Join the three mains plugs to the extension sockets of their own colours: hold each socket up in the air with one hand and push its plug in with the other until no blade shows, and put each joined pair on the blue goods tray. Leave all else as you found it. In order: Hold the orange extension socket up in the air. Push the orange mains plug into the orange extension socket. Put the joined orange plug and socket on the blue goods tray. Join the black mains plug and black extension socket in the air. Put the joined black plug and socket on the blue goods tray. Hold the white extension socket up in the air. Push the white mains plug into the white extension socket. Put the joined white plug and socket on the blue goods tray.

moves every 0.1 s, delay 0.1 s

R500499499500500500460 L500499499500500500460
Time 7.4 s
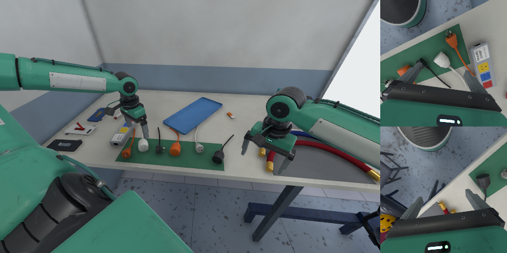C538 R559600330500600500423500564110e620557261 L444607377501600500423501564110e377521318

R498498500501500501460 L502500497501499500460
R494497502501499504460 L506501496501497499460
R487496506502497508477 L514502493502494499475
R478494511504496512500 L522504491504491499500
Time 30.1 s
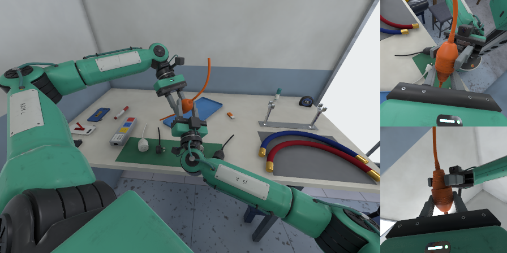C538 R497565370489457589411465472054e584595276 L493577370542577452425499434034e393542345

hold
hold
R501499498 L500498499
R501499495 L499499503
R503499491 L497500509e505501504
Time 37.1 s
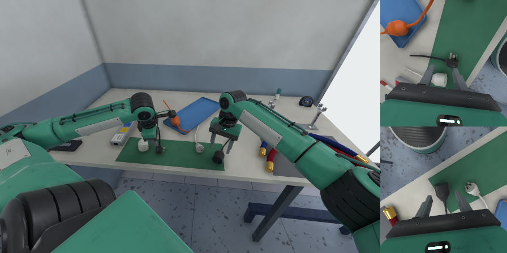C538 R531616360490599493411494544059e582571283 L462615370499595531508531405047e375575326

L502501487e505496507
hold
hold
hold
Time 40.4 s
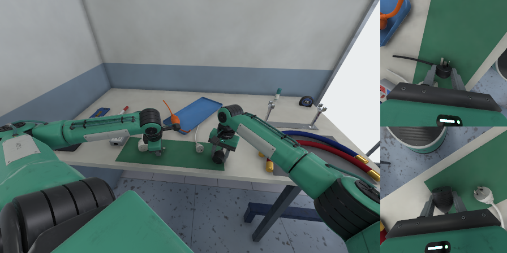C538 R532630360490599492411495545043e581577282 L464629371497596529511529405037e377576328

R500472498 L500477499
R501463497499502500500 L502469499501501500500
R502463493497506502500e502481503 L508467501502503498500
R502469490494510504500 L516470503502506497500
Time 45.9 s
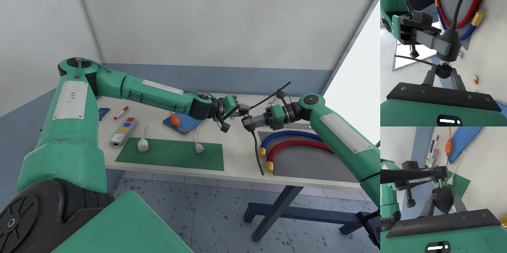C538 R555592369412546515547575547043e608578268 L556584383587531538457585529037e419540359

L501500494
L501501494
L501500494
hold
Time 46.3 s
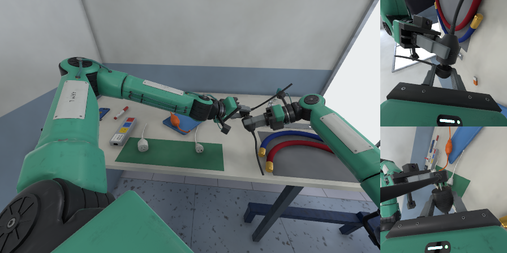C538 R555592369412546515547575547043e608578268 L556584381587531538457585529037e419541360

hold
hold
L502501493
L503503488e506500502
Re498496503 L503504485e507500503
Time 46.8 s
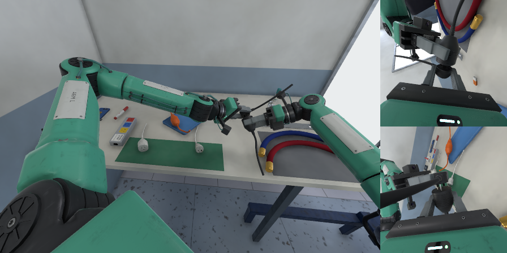C538 R555592369412546515547575547043e608578268 L556585380587531538457585529037e420541360

L504505484e507499503
L504504484e507500503
L504505483e507499502
L504505484499503500500e507498502
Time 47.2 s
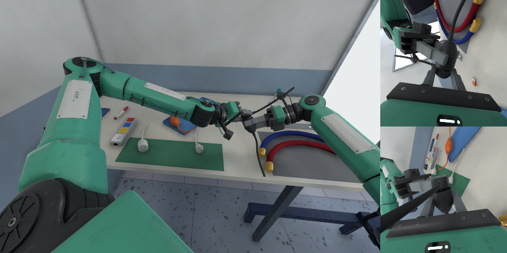C538 R556592368412546514547575547043e608578268 L557586378586530540456585529037e422541360

L504504486
L503503487
L502502488
L501500492
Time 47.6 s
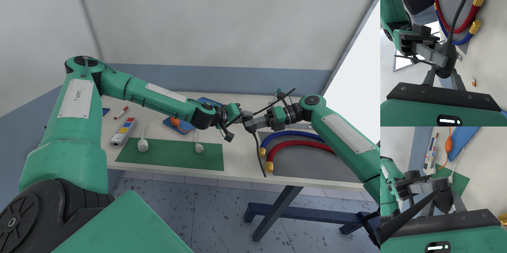C538 R556593368412546513547575547043e609577268 L557587377586530540457585530037e422540361

R497495504500502501500 L501498497
L500496501
L499495504
L499496503
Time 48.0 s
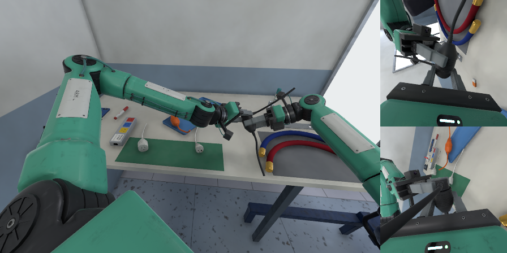C538 R555592369412546515547575546043e608577268 L557586378587531538457585530037e421539360

hold
L500498499
L501499498
hold
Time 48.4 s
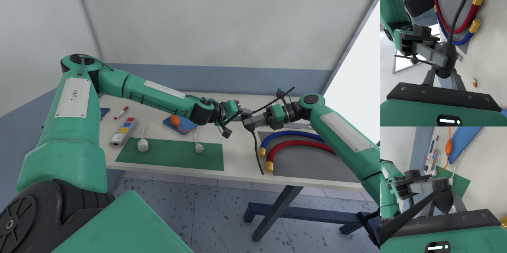C538 R555591370412546515547575546043e608577269 L557586378587531537457585530037e421539360

hold
hold
R500499498500500500515
hold
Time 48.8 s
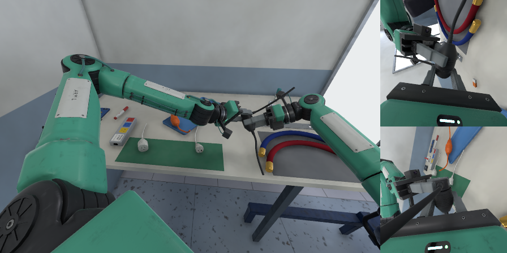C538 R555592369412546515547575546054e608577269 L557586378587531537457585530037e421539360

L500499498
hold
R501498498 L498499499
R503497498 L495501499
R509494497 L490504501499499500500
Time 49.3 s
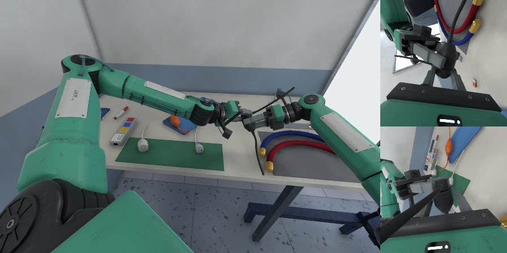C538 R555591369412546515547575546058e608577269 L556586378587531538457585530037e420539360

R516491496 L484507505498498501500
R522487494 L478509513496495502500
R527484493 L475510521493491503500
R527485494 L473511527490488504500
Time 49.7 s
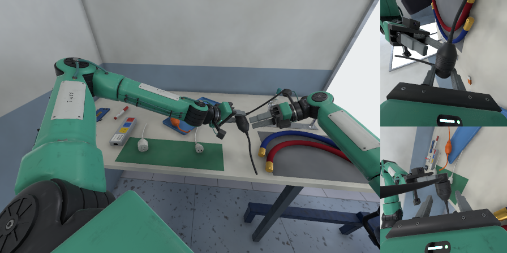C538 R563588368412546515547575546058e611574267 L549590382585534541454586523037e414540357

R521489495 L472511530488486506500
R512493496 L471512532488485506500
L472511531488485506500
L471512531488485506500
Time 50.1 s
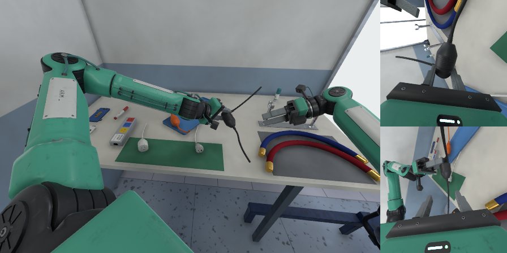C538 R571584367412546515547575546058e612572266 L537596396573548549445584498037e411535355

L471511530488485506500
L471511530489485506500e512479498
L472510529489485506500
L472510529488485506500
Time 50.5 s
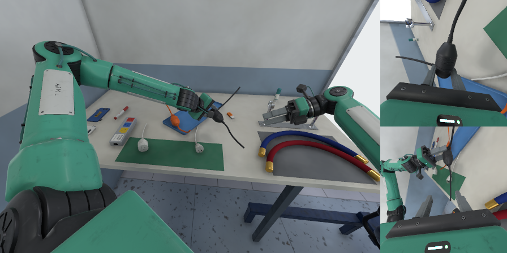C538 R571584367412546515547575546058e612572266 L525601409557563553442576472037e414526353

L471511529488485505500
L471511529489485505500
L471511528489486506500
L471510528488486506500
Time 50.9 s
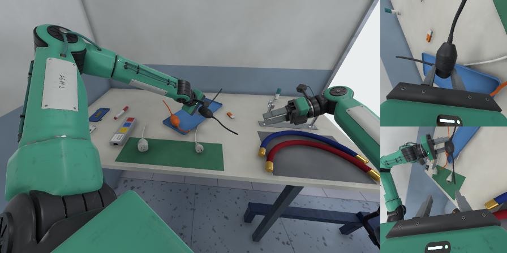C538 R570583367412546515547575546058e612572266 L513607422540576551445565447037e420520353

L471510528488485506500
L472511527488485506500
L473511526489486505500
L476514522490488504500
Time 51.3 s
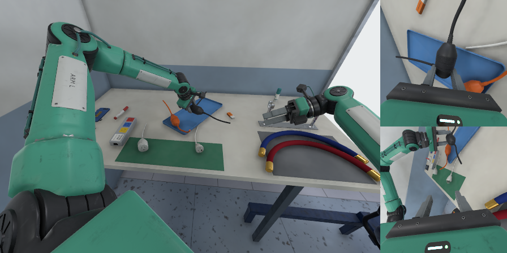C538 R570583367412546515547575546058e612572266 L500612434523588542454548425037e425522356

L481520516493490503500
L488525510496494503500
L496526504498497501500
L499521500
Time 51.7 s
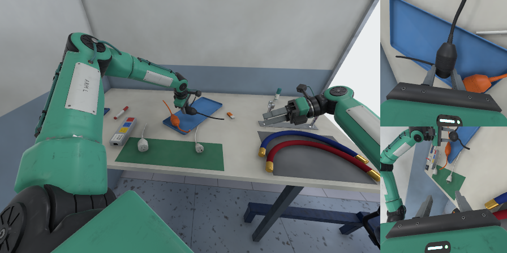C538 R570583367412546515547575546058e612572266 L493622441514592535462538416037e431528360

L500512498
L500504498
L500500498
hold
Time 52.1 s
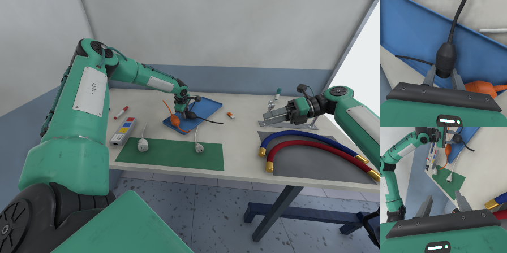C538 R570583367412546515547575546058e612572266 L493627441514592535463538415037e431530361

hold
hold
L500499498500500501511
hold
hold
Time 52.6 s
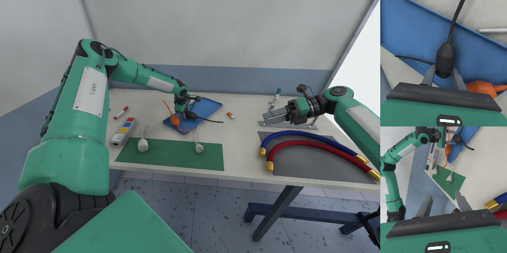C538 R570583367412546515547575546058e612572266 L493628441514593535462538415048e432530361

hold
R499498498502499499500 L499496498
R498498497504497498500 L499492496
R494498495507494497500 L497484493
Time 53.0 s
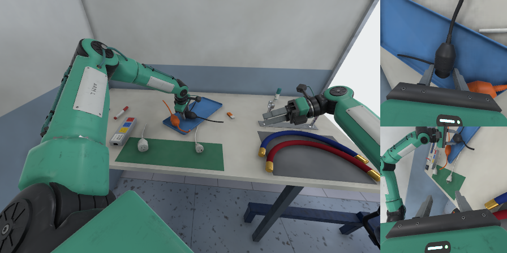C538 R570583367413546514547574548058e612572266 L493627441514593535462538415048e431529360

R491497493511491495500 L496475489
R489497492513489493500 L493472482500502501510
R489497492513488493500 L489474475499505502500
R489497493513488493500e495491506 L484482468497508503500
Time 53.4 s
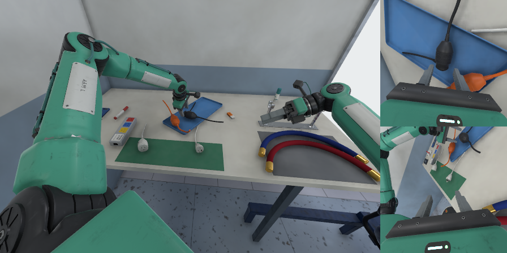C538 R566583365415551510545561565058e611571267 L491618436514593535460537416058e422524356

R489497494514488493500 L480491462496511504500
R489497493514488492500 L478497458495514505500
R490498493514488493500 L476499456494515505500
R490497493514488493500 L475500455494515505500
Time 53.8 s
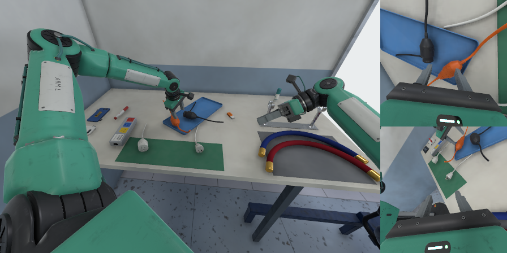C538 R562582363419559506537542583058e611568267 L483614420514595527444530423058e407525349

R489497493514488493500 L474500456494514506500
R490497494514488493500 L473500456494514506500
R490497494514488493500 L471500457494515506500
R490497494513489493500 L472501459495515506500e467526480
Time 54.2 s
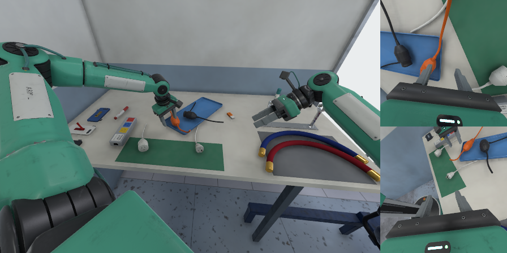C538 R558582361425566505524520595058e611567268 L472615402511598517427520435058e390533340

R491497494512490493500 L473501462495514505500e479505481
R492497495512490494500 L473500464495513505500e488481480
R492497494512489494500 L469499464495513506500e490472478
R491497494513488493500 L466500463494514506500e489475476
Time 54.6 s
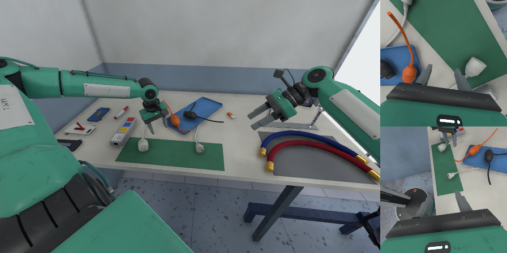C538 R554580359431572507510500600058e612565267 L461615386507599509414511451058e383529330

R489497495514488493500 L467501466495513505500
R489497495514488493500 L469502471495512505500
R490497494514489493500e502495499 L478501479496508504500
R491497495514489493500e502494499 L486499487498505502500
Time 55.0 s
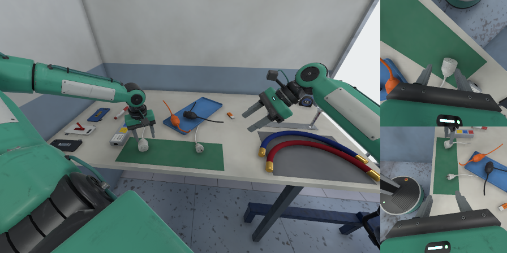C538 R549580357437577510491480597058e613564267 L448616374501600502405502467058e380519321

R490497495513488493500 L494499493
R489497495513488493500
R489496495514488493500
R490496495514488493500
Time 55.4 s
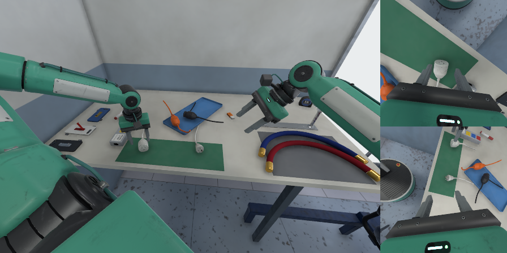C538 R545579356443581516471463588058e614563267 L446617371500600501405501470058e380518320

R490496495514488493500
R490496495514488493500
R489496495514488493500
R489496495513488493500
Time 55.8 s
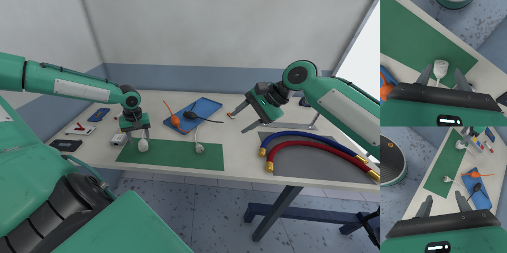C538 R541578354449583523452450572058e614562266 L446617372500600501405500470058e380518320

R489496495513489493500
R490496496513489493500
R493496496510491495500e502495499
R495497497506494497500e501497499 Le500505501
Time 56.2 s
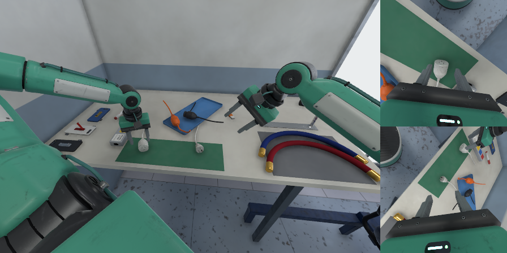C538 R536576353453583531436444553058e615561266 L446617372500600501405500470058e380518320

R498498498503498499500
hold
hold
hold
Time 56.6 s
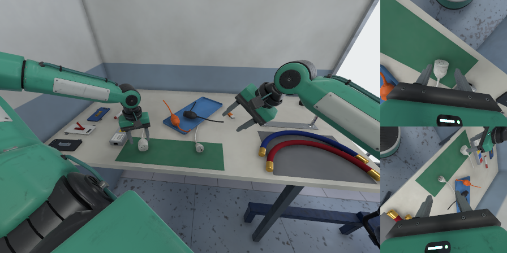C538 R535575353453582533433443548058e615560266 L446616372500600501405500470058e380518320

L500503499
L501508499
L503516499499500501500
L504521499
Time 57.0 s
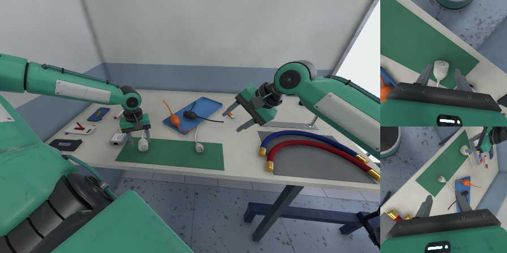C538 R535575353453582533433443548058e615560266 L446620372500600500405500470058e380520322

L503523499
L502521499
L501514499
L500508499
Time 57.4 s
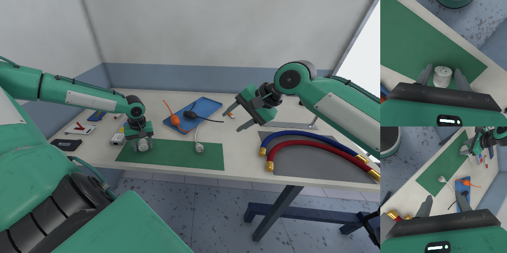C538 R535575353453582532433443548058e615560266 L447629372499600499405499470058e381526326

hold
L500500498
hold
L500499499500501500460
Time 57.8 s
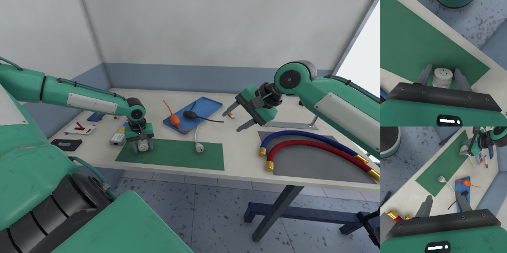C538 R535575353453582532433443548058e615560266 L447630372499600500405499470058e381527327

L500499499500501500460
L500499499501500500460
L500499499501500500490
L500499499500500500490
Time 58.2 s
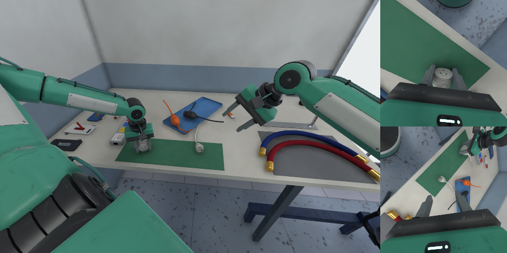C538 R535575353453582532434443548058e615560266 L447630372499600500404500471043e381527327

L500499499500500500490
hold
hold
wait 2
R500501499502497501500 L500489499
